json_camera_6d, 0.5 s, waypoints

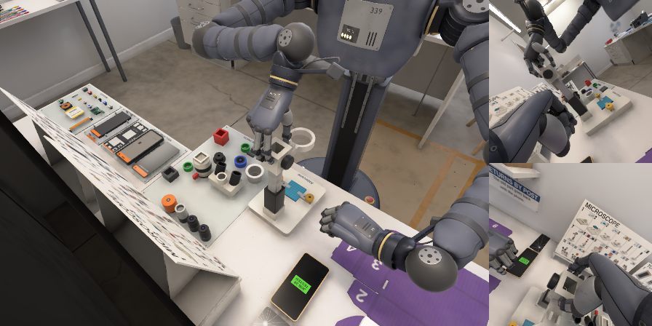R 71 -29 648, 16 70 69, -68 58 -44, 45, tips 16 16 124, 24 76 126, 6 76 125, -10 42 56, -22 42 51. L 200 139 672, -28 29 91, 60 80 -7, 0, tips 21 -44 80, 18 -47 124, 6 -44 74, -10 -40 66, -22 -39 60. Base. Camera 754, -5 -66 -75
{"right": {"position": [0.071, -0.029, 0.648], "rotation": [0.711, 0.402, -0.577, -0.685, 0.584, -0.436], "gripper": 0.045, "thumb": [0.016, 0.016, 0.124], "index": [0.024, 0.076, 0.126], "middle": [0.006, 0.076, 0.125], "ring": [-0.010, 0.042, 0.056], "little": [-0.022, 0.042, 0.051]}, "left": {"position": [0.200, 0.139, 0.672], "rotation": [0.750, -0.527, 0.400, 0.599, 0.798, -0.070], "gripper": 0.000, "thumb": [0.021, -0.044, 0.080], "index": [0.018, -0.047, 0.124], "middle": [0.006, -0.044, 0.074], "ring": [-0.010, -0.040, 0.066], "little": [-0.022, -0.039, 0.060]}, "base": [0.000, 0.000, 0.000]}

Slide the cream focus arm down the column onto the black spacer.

{"right": {"position": [0.070, -0.027, 0.653], "rotation": [0.710, 0.403, -0.578, -0.685, 0.585, -0.434], "gripper": 0.030, "thumb": [0.018, 0.038, 0.120], "index": [0.023, 0.065, 0.124], "middle": [0.006, 0.065, 0.123], "ring": [-0.011, 0.042, 0.056], "little": [-0.021, 0.042, 0.051]}, "left": {"position": [0.200, 0.138, 0.672], "rotation": [0.750, -0.527, 0.400, 0.599, 0.798, -0.071], "gripper": 0.000, "thumb": [0.022, -0.045, 0.081], "index": [0.017, -0.048, 0.125], "middle": [0.006, -0.043, 0.074], "ring": [-0.010, -0.040, 0.066], "little": [-0.022, -0.039, 0.060]}, "base": [0.000, 0.000, 0.000]}
